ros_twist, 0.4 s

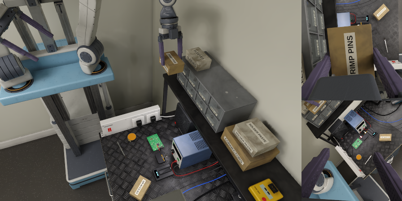R 543 36 785, 18 66 -73, 64 -64 -42, 80. L 559 495 626, 31 -1 -95, 2 -100 1, 69. Camera 1185 166 1122, -64 24 -73, 35 94 0

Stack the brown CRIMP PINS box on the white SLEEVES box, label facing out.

right_twist: {linear: {x: 0.000, y: 0.000, z: 0.000}, angular: {x: 0.00, y: 0.00, z: 0.00}}
right_gripper: {position: 0.080}
left_twist: {linear: {x: -0.084, y: 0.219, z: 0.057}, angular: {x: 0.08, y: -0.03, z: -0.01}}
left_gripper: {position: 0.067}
